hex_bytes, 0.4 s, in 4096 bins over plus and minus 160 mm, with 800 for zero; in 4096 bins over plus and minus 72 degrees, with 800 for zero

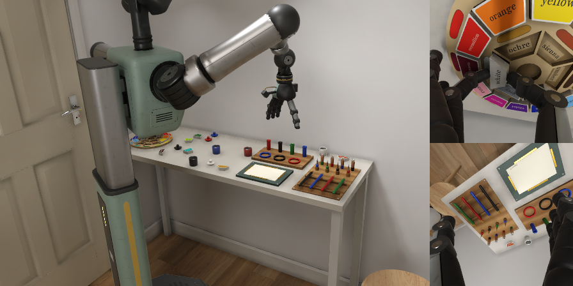R 235 523 1486, 0 100 0, -48 0 88, 126, tips 0 -75 145, 23 74 147, 0 74 147, -23 74 147. L -370 768 2072, -10 97 22, -56 13 -82, 20, tips 0 16 141, 23 -82 143, 0 -22 147, -23 -83 143. Base. Camera 797, -2 38 93, 100 6 0

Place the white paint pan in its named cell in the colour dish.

7F880E8028008008000008008008008008008008008008008008008007E88037457F280A801BA280088381E8007727B28007B47F980077C7B1800800800
